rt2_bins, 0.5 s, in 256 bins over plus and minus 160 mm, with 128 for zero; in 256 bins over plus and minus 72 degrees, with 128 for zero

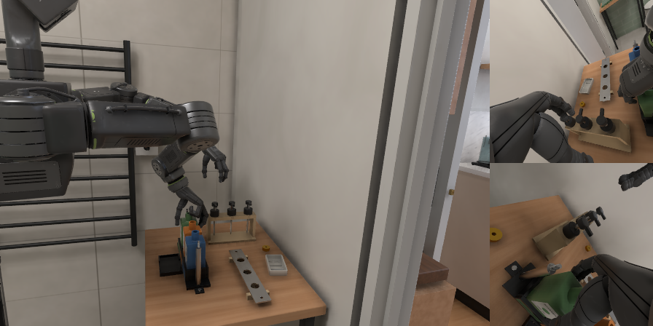R 431 67 103, -20 -20 -96, 97 -15 -17, 60, tips 13 3 105, 20 75 106, 6 75 106, -8 33 53, -18 33 47. L 546 164 217, 0 0 -100, -51 86 0, 60, tips 13 -3 105, 20 -76 105, 5 -75 105, -9 -34 55, -18 -33 50. Base. Camera 156 -821 517, 45 86 -23, 89 -45 4

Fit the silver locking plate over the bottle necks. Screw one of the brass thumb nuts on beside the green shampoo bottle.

0 141 104 171 131 125 127 75 128 129 128 128 127 128 127 128 128 128 129 129 129 127 131 127 129 128 128 128 129 75 128 126 128 128 130 128 128 130 128 128 128 128 128 128 128 128 128 128
